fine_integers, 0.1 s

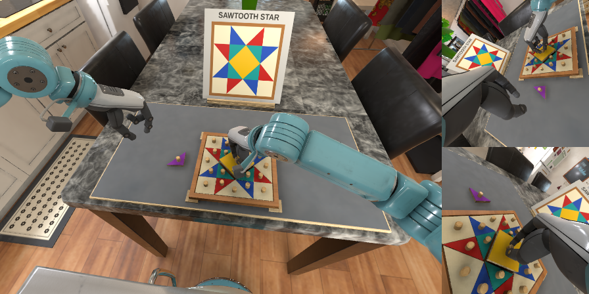R 445 5 970, 4 2 -100, 84 55 4, 0, tips 16 36 123, 16 58 125, 7 45 63. L 423 247 1065, 0 0 -100, -71 71 0, 10, tips 15 -29 124, 15 -64 126, 7 -44 74. Base. Camera 124 10 1417, 62 8 -78, 13 -99 0
44528,538,96973,14861,27406,488,46,1581,3585,12342,1621,5752,12493,651,4510,6296,42320,24711,106485,-12035,28994,13,1030,1520,-2883,12427,1525,-6439,12563,669,-4387,7375,0,0,0

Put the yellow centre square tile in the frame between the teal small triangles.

44470,513,95829,14839,27417,513,0,1720,4658,11969,1779,4726,12135,648,4516,6292,42312,24698,106483,-12039,28994,12,1031,1510,-2805,12498,1501,-6370,12556,665,-4400,7379,-15,10,-1
